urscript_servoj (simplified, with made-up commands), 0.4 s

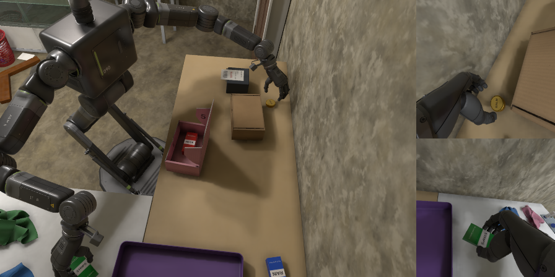R joints 38 76 -38 91 41 -94 114, 416 -617 138, 19 -3 -98, -20 -98 0, 40, tips 15 18 124, 21 73 126, 4 74 125, -13 74 122, -27 70 109. L joints 68 49 -71 57 82 -46 -8, 627 408 76, 0 0 -100, -98 21 0, 62, tips 15 -8 125, 21 -86 126, 4 -86 126, -12 -86 122, -28 -88 109. Torso joints 321. Base. Camera 825 -597 1053, -28 51 -81, 87 49 1
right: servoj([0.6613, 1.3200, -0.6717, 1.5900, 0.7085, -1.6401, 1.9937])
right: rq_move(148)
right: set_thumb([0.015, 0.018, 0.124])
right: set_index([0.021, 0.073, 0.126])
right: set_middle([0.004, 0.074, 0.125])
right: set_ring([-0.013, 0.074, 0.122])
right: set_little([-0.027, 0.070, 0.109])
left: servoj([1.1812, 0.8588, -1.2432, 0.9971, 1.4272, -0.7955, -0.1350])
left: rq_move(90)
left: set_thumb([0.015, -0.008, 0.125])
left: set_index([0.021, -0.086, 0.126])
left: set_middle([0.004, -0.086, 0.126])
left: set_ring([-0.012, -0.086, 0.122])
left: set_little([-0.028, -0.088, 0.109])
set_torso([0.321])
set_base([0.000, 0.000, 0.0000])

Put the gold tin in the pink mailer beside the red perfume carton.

right: rq_move(187)
right: set_thumb([0.016, 0.029, 0.123])
right: set_index([0.021, 0.066, 0.124])
right: set_middle([0.004, 0.071, 0.125])
right: set_ring([-0.012, 0.073, 0.122])
left: servoj([1.0954, 0.7938, -1.2206, 0.8852, 1.4517, -0.7084, -0.2203])
left: rq_move(89)
left: set_thumb([0.015, -0.009, 0.125])
set_base([0.000, 0.000, -0.0006])
